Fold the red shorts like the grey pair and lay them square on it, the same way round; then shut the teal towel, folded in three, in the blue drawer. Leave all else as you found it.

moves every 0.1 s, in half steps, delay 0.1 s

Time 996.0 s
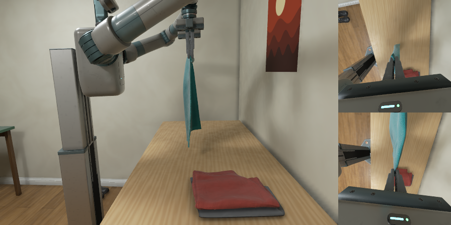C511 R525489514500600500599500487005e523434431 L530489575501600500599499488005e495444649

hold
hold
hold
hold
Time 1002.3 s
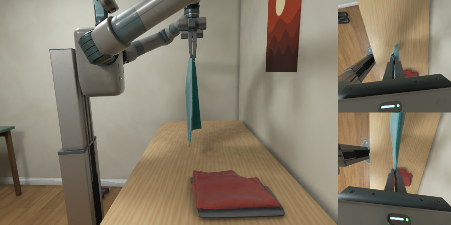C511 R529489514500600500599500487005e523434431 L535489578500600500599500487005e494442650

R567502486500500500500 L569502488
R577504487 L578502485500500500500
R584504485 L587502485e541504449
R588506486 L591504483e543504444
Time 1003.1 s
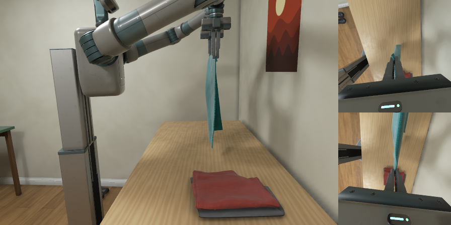C511 R556491510499600500599501487005e527441432 L564491573499600500599501487005e506444634

R583528487 L584526488
R579534488 L581532488
R569536490 L572536490
R559534493 L560536491
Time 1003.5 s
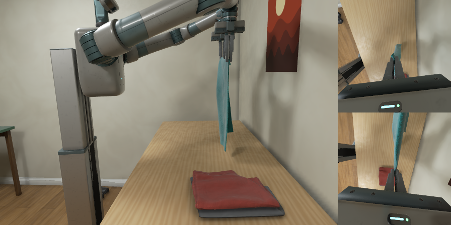C511 R571496508500600500599501487005e529445435 L579496571499600500599501487005e513446624

R546528492 L548530493
R536522494 L536524494
R524514497 L524516497
R514510499 L514510499
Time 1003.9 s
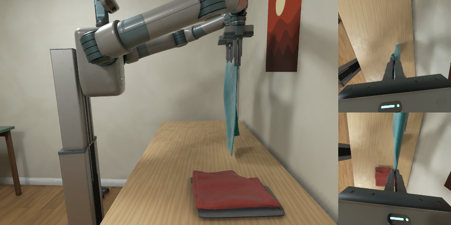C511 R579501507500600500599500487005e531449438 L587502570499600500599501487005e517450617

R506504500 L506504500
hold
hold
R496498499
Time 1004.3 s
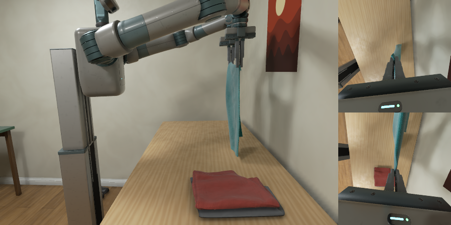C511 R581503507500600500599500487005e531450439 L589503570500600500599500487005e518451615

hold
hold
R494502500499500502500 L496500499500502500500
R493506502 L493506499
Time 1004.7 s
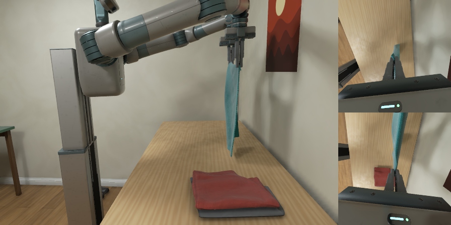C511 R581503507500600500599500487005e531450438 L589503570500600500599500487005e518451615

R489516501 L490516499
R486526501 L486526501e501512508
R480538502 L479538503e498516517
R475548502 L473548503
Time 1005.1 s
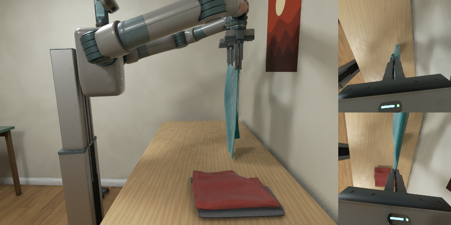C511 R580506507500600500599500487005e532451438 L588506570500600500599500487005e518452616

R467558501e502528483 L468556504
R463564503 L462562504
R456564505 L458564506
R452562507 L452562507
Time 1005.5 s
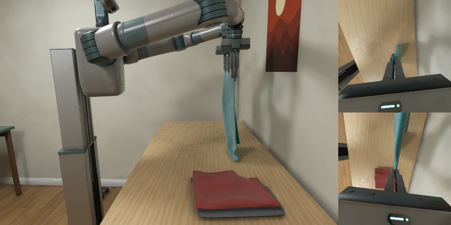C511 R575516508500600500599500487005e532455435 L583516570500600500599500487005e516456622

R448560505 L448558508
R445556506 L444556507
R439554506 L439554506e483524538
R437552506 L435552508e483524538
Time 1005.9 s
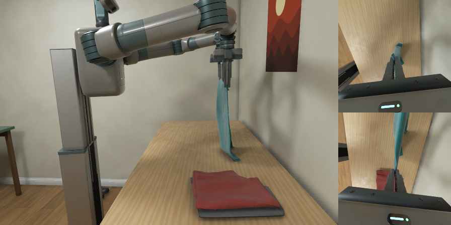C511 R566527509500600500599500487005e532460431 L575526572500600500599500487005e514462630

R434550507 L434550507
R433550508 L433548508
R430550508 L431548510
R430548508 L431548510
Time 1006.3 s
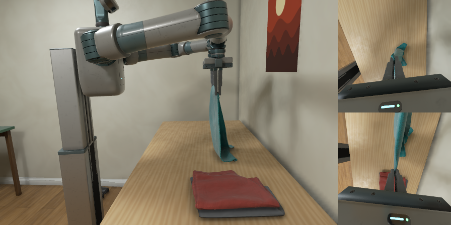C511 R555536510500600500599500487005e532465429 L564535573500600500599500487005e510466638

R431548507 L431548510
R431548507 L433548508
R434546507 L431548507e480524530
R432546505 L433546508e481518526
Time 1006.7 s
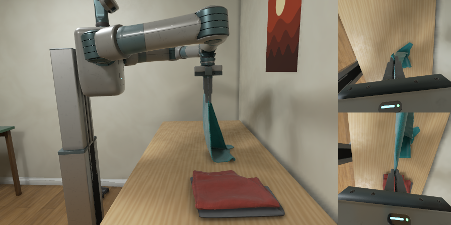C511 R544544512500600500599500487005e532469428 L552544575500600500599500487005e506471645

R433546508e503524508 L433544508e482518524
R431546507e505522510 L431544510e479526524
R431544507 L430544508
R430544508 L428544510
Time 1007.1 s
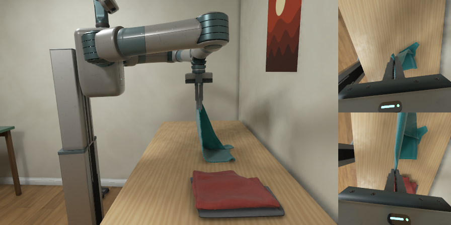C511 R533552513500600500599500487005e533473429 L541552576500600500599500487005e502474650

R430544508 L430544508
R431544507 L430542508
R429544505 L430544508
R431542507 L430542508
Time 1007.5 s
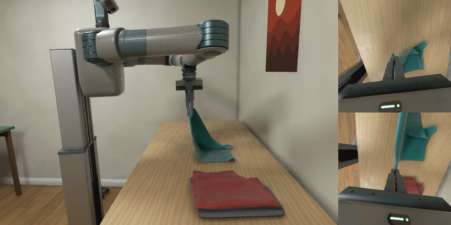C511 R521560515500600500599500487005e534478432 L530560578500600500599500487005e498479655

R428542507 L430542508
R428542507 L431542507
R428544507 L430542508e480522517
R431542507 L430542508e481524513
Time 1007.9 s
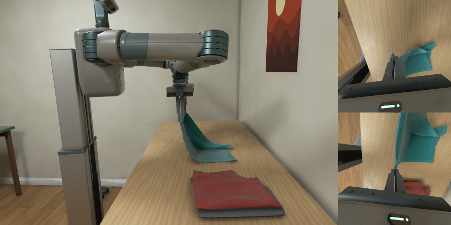C511 R510568516500600500599500487005e535485436 L518568579500600500599500487005e494484659

R429542505 L430540508
R429542505 L430542508
R428542507 L430542508
R429542505e499546541 L430540508
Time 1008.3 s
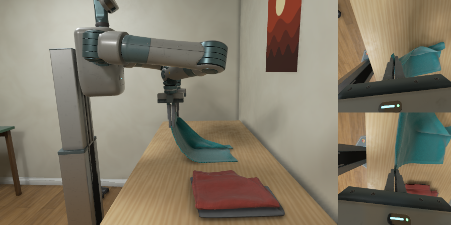C511 R498575518500600500599500487005e535493442 L506575581500600500599500487005e490489661

R435538505 L435536508
R441532505 L442532506
R451526505 L452526504
R459522502 L461520503
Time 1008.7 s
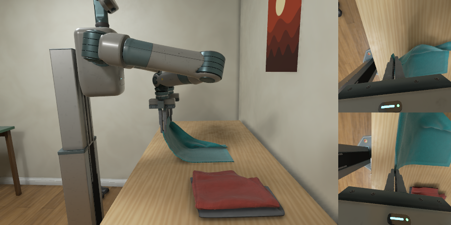C511 R487582519500600500599500487005e535501450 L496582582500600500599500487005e486495664

R472516499 L472514502
R480510499 L480508502
L490504499
hold
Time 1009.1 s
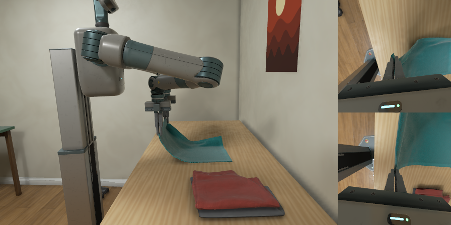C511 R483585520500600500599500487005e534506454 L491584583500600500599500487005e484498665

hold
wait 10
R498504499500498500500 L494502500
R497510500 L492506501500498500500
R500522503500494500500 L485516503500494500500
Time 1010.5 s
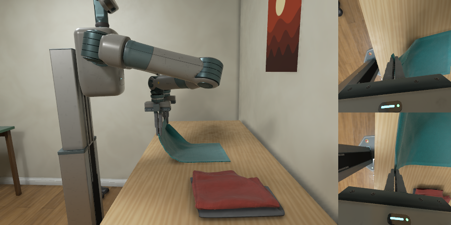C511 R483585520500600500599500487005e534506454 L491585583500600500599500487005e484498665

R500530506500490500500 L483526504501492498500
R505540507501488498500 L485536505501488498500
R512542508501488496500 L493542505501488498500
R529540503500492494500 L509544502501490496500
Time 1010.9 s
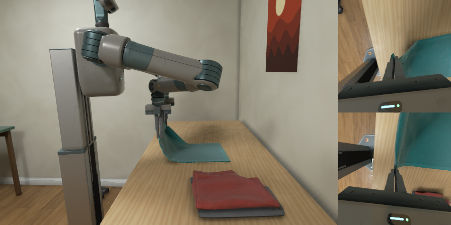C511 R483590521500600500600500492005e533509454 L489589584500600500600500491005e482501665

R544536498501496493500 L527542499501496490500
R554532496501498490500e500494482 L539540497500498487500e505516494
R558532494501500490500 L545538497500500487500
R558532494499500489500 L546534495499500489500
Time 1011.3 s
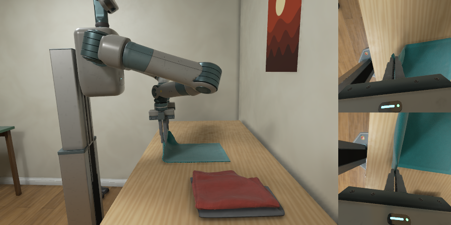C511 R490596522503600500600497496005e532511452 L492597585504600500600496496005e481506665

R556532496499500489500 L546534495499500489500
R554532496499500489500 L547534498498500487500
R554532496501500490500 L545534497500500487500
R551536496501500490500 L544534498499500489500
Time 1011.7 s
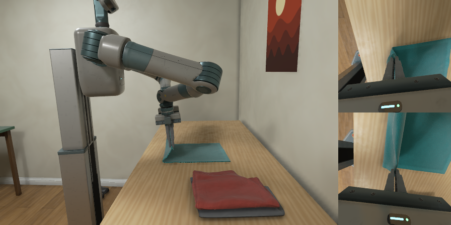C511 R499602521509600499599491496005e532511451 L500603584510600500599490496005e482508663

R549538495501500490500 L544536495499500489500
R546540495499500489500e497510497 L542538497501500490500
R545542497501500490500e496510499 L541540495501500490500
R542544497501500490500 L539540497501500490500
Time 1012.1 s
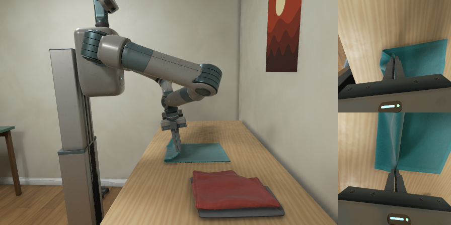C511 R508609521515599499599485496005e531513449 L508610584515599500599485496005e483512661

R542542497501500490500 L538538498499500492500
R535538496 L534534497
R531530498 L528526498
R524522497500500497500 L521518497500500497500
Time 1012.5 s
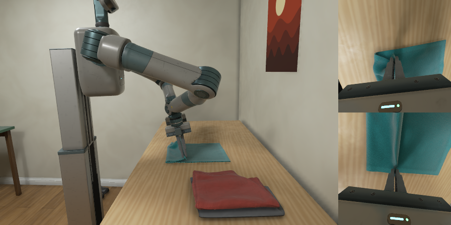C511 R516616521519598499598481496005e530516449 L515617584519598500598481496005e484515659

R515514497 L513510498
hold
L501500498
hold
